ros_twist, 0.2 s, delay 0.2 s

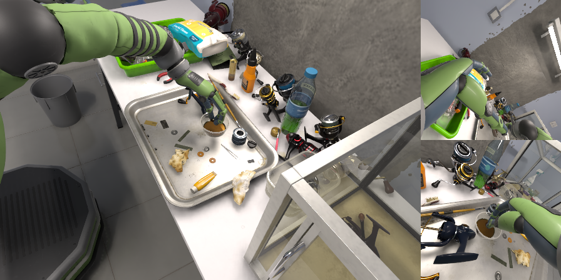R 731 -243 48, 6 -9 -99, 57 -81 11, 3, tips 22 68 141, 22 83 144, 6 89 144. L 594 151 262, 45 -89 -2, -89 -45 2, 118, tips 15 27 141, 23 -110 144, 6 -110 144. Camera 432 -773 641, 35 55 -76, 88 -48 6

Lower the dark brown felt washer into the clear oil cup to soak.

right_twist: {linear: {x: 0.000, y: 0.000, z: -0.038}, angular: {x: 0.00, y: 0.00, z: 0.00}}
right_gripper: {position: 0.000}
right_thumb: {thumb_x: 0.000, thumb_y: 0.000, thumb_z: 0.000}
right_index: {index_x: 0.000, index_y: 0.000, index_z: 0.000}
right_middle: {middle_x: 0.000, middle_y: 0.000, middle_z: 0.000}
left_twist: {linear: {x: 0.000, y: 0.000, z: 0.000}, angular: {x: 0.00, y: 0.00, z: 0.00}}
left_gripper: {position: 0.118}
left_thumb: {thumb_x: 0.000, thumb_y: 0.000, thumb_z: 0.000}
left_index: {index_x: 0.000, index_y: 0.000, index_z: 0.000}
left_middle: {middle_x: 0.000, middle_y: 0.000, middle_z: 0.000}
